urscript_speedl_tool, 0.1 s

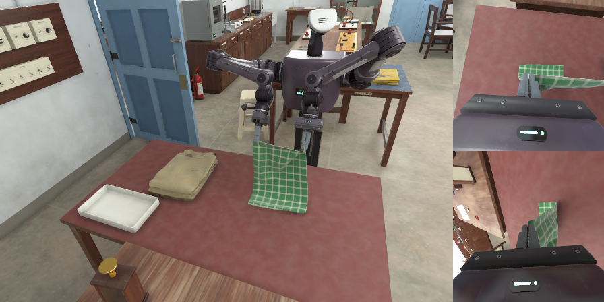R 92 645 1058, -23 81 -54, 31 58 75, 2. L 292 643 975, -23 81 -54, -92 0 39, 2. Base. Camera 932, -4 55 83, 100 7 0

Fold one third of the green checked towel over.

speedl(in_tool([0.002, 0.126, 0.025, -0.23, 0.00, 0.00]), a=5) # right
rq_move(255) # right
speedl(in_tool([-0.128, 0.001, 0.028, 0.03, -0.23, 0.01]), a=5) # left
rq_move(255) # left
set_base([0.000, 0.000, 0.00])
